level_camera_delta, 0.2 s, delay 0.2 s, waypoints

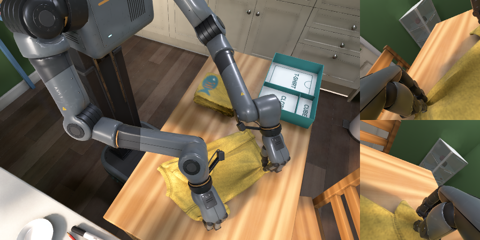R 91 723 181, 1 100 0, 44 -1 -90, 0, tips 17 42 122, 24 56 124, 6 55 123, -13 51 121. L 291 722 340, 1 100 -1, -43 2 90, 0, tips 16 -40 125, 24 -52 125, 6 -53 126, -13 -48 121. Base. Camera 1541, -1 80 60, 100 1 0

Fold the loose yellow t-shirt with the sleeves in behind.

R497461506500500500500t503522490i499485494m500494497r500500500 L500477502500500500501t505468485i498518492m500511495r500500500 B500500500
